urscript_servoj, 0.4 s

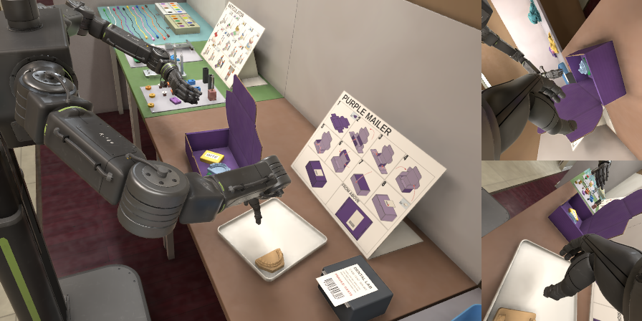R joints 72 68 -92 93 115 -53 -79, 482 -299 111, 12 -6 -99, 5 100 -5, 61, tips 13 2 105, 18 76 105, 3 76 106, -11 77 102, -23 78 91. L joints 56 73 -84 102 -11 36 -6, 496 216 170, 81 -48 -35, 51 86 0, 44, tips 13 -11 105, 18 -67 105, 3 -68 106, -11 -69 103, -23 -69 92. Torso joints 773. Base. Camera 134 -950 807, 34 73 -59, 92 -38 6
servoj([1.2609, 1.1818, -1.6093, 1.6207, 2.0096, -0.9230, -1.3779]) # right
rq_move(62) # right
set_thumb([0.013, 0.002, 0.105]) # right
set_index([0.018, 0.076, 0.105]) # right
set_middle([0.003, 0.076, 0.106]) # right
set_ring([-0.011, 0.077, 0.102]) # right
set_little([-0.023, 0.078, 0.091]) # right
servoj([0.9728, 1.2790, -1.4664, 1.7843, -0.1847, 0.6284, -0.1114]) # left
rq_move(117) # left
set_thumb([0.013, -0.011, 0.105]) # left
set_index([0.018, -0.067, 0.105]) # left
set_middle([0.003, -0.068, 0.106]) # left
set_ring([-0.011, -0.069, 0.103]) # left
set_little([-0.023, -0.069, 0.092]) # left
set_torso([0.773])
set_base([0.000, 0.000, 0.0000])

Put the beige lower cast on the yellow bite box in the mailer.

servoj([1.0568, 1.1630, -1.4581, 1.2188, 2.3105, -1.0777, -2.2010]) # right
set_index([0.018, 0.077, 0.105]) # right
set_little([-0.024, 0.079, 0.091]) # right
servoj([0.9731, 1.2783, -1.4666, 1.7831, -0.1849, 0.6287, -0.1109]) # left
rq_move(116) # left
set_middle([0.003, -0.067, 0.106]) # left
set_ring([-0.011, -0.069, 0.102]) # left
set_base([0.000, 0.000, -0.0002])
